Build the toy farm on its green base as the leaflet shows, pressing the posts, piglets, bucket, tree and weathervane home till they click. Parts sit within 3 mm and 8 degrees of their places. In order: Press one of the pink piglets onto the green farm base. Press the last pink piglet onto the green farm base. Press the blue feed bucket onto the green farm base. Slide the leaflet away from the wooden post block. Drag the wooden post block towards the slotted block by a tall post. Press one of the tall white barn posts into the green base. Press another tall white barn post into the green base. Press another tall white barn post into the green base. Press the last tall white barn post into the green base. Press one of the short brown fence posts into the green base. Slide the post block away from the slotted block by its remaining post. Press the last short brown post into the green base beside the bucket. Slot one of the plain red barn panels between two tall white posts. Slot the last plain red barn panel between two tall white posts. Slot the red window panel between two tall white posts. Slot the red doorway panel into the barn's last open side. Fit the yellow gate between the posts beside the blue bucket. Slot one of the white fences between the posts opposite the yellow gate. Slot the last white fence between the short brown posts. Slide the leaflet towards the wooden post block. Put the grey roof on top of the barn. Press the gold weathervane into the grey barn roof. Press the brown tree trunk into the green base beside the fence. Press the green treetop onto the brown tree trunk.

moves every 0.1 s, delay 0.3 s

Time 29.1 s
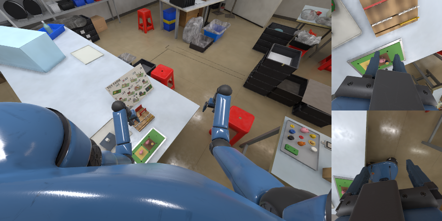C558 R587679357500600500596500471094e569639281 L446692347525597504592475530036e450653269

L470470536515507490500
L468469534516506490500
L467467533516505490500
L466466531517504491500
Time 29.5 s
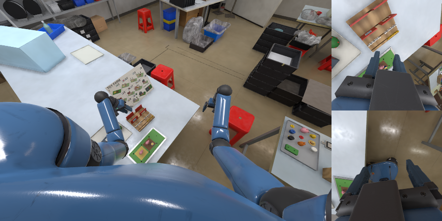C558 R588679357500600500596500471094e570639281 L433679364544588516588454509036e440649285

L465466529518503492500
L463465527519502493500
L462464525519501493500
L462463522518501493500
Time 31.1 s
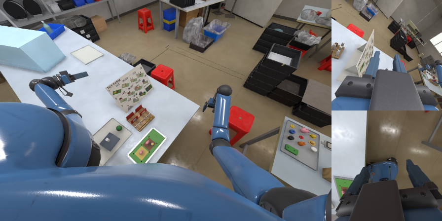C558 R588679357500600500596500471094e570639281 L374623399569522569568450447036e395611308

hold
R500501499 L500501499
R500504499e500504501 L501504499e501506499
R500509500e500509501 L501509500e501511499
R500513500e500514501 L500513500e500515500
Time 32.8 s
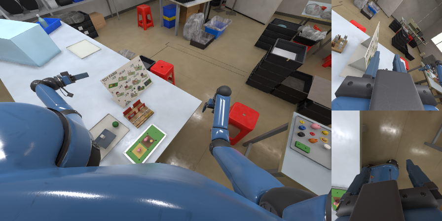C558 R587681357500600500596500471094e569639281 L374625399569522569568450447036e394611308

R501519499e500520500 L500520500e500521500
R500520499e500520500 L500520500e500521500
R500521500e500520501 L500520500e500521500
R500521500e500520501 L500520499e500521500
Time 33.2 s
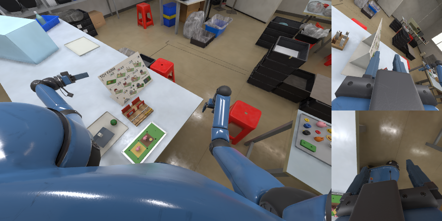C558 R588681357500600500596500471094e569639281 L374625400569522569568450447036e394611308

R500519500e500520501 L500519499e500521500
R500520500e500520500 L500520500e500521500
R500519500e500520501 L500520500e500521500
R500520499e500520500 L500520500e500521500
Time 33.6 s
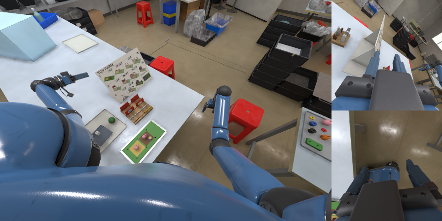C558 R588681357500600500596500471094e570639281 L374625399569522569568450447036e394611308

R500520499e500520500 L500520500e500521500
R500520500e500520501 L500520500e500521500
R500519500e500520501 L500518500e500521500
R500516500e500519501 L500515500e500521500
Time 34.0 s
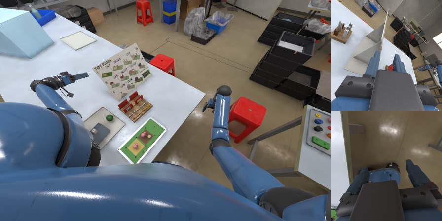C558 R588681357500600500596500471094e570639281 L374625399569522569568450447036e394611308

R500511500e500516501 L500511499e500517500
R500506500e500508501 L500506499e500510500
L500502500
hold
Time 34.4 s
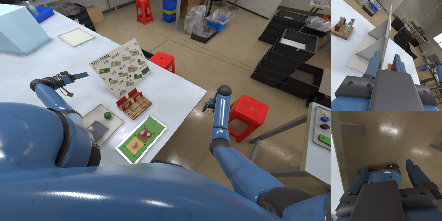C558 R588680357500600500596500471094e570639281 L374624400569522569568450447036e394611308

hold
hold
L507503505
L514505511
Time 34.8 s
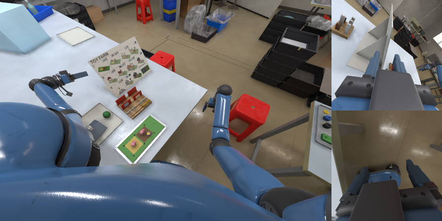C558 R588679357500600500596500471094e570639281 L374623400569522569568450447036e394611308

L518505516
L519505519
L520506519
L518506518
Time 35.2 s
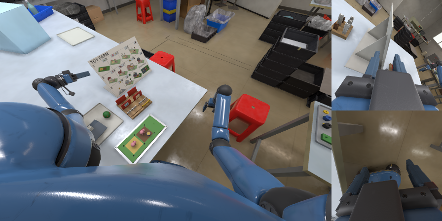C558 R588679357500600500596500471094e570639281 L377624402569522569568450447036e396612309

L515505515
L513504512
L507502507
hold
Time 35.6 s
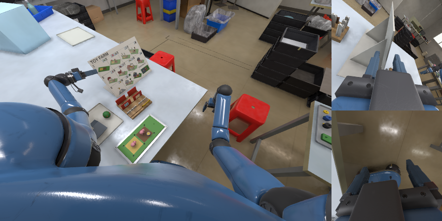C558 R588679357500600500596500471094e570639281 L385627410569522569568450447036e400613313

hold
L500500499500500499464
hold
hold
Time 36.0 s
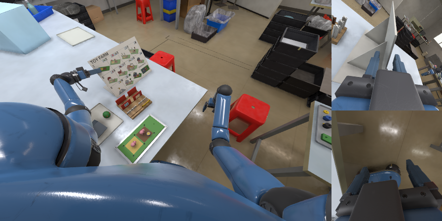C558 R588679357500600500596500471094e569639281 L389628414569522569568450447036e402613314

hold
hold
hold
hold
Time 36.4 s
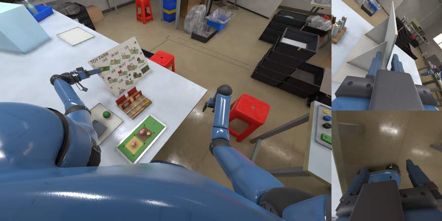C558 R588679357500600500596500471094e570639281 L389628414570521569568450447021e402613314

hold
L505499506
L510499513500499500500
L514498518
L517498520
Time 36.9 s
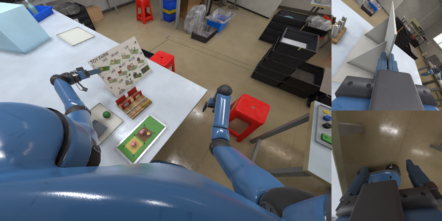C558 R588679357500600500596500471094e570639281 L389628414570521569568450447007e402613314

L521498523500499500500
L524498525500497500500
L526499525500496500500
L528500524500495500500
